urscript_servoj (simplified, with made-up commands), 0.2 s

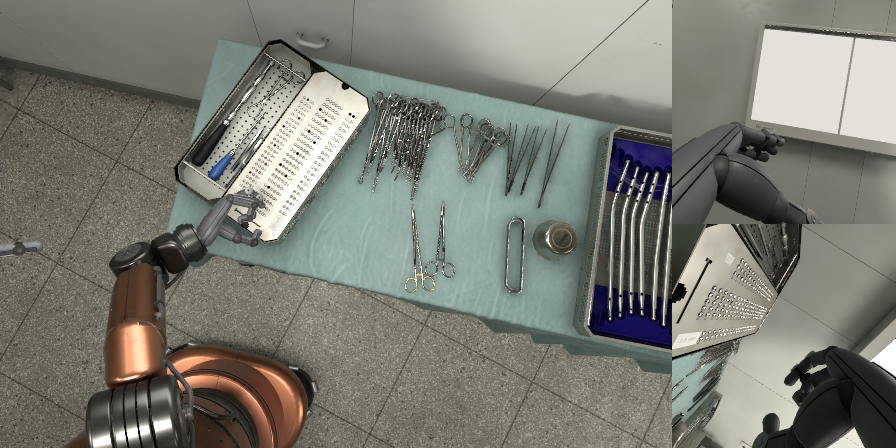R joints -28 64 -6 92 75 -78 -110, 579 -110 187, 12 -93 -36, 99 11 6, 22, tips 13 16 90, 14 63 91, 6 37 62, -8 34 55. L joints -9 -2 -6 134 -16 -35 52, 499 135 467, 64 -69 -35, -77 -52 -37, 81, tips 13 10 103, 18 -89 104, 3 -89 105, -11 -90 102. Torso joints 206. Camera 500 -255 1072, 11 3 -99, 22 -98 0
right: servoj([-0.4839, 1.1147, -0.1031, 1.6095, 1.3043, -1.3577, -1.9216])
right: rq_move(187)
right: set_thumb([0.013, 0.016, 0.090])
right: set_index([0.014, 0.063, 0.091])
right: set_middle([0.006, 0.037, 0.062])
right: set_ring([-0.008, 0.034, 0.055])
left: servoj([-0.1556, -0.0388, -0.1090, 2.3335, -0.2764, -0.6109, 0.8991])
left: rq_move(0)
left: set_thumb([0.013, 0.010, 0.103])
left: set_index([0.018, -0.089, 0.104])
left: set_middle([0.003, -0.089, 0.105])
left: set_ring([-0.011, -0.090, 0.102])
set_torso([0.206])

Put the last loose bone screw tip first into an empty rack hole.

right: servoj([-0.5241, 1.0179, -0.0927, 1.7706, 1.3275, -1.4020, -1.8702])
right: rq_move(186)
right: set_thumb([0.013, 0.015, 0.091])
right: set_index([0.015, 0.063, 0.091])
left: servoj([-0.1556, -0.0382, -0.1088, 2.3328, -0.2749, -0.6104, 0.8981])
